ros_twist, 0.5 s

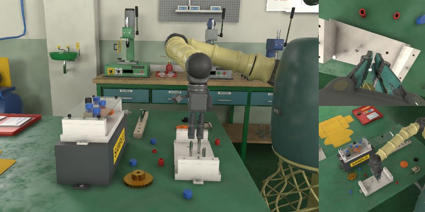R 554 130 944, 0 0 -100, -12 -99 0, 9. Base. Camera 762 1029 1271, -9 -97 -25, -100 9 2

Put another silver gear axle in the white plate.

twist: {linear: {x: -0.001, y: -0.001, z: -0.039}, angular: {x: 0.00, y: 0.00, z: 0.00}}
gripper: {position: 0.000}
cmd_vel: {linear: {x: 0.000, y: 0.000}, angular: {z: 0.000}}
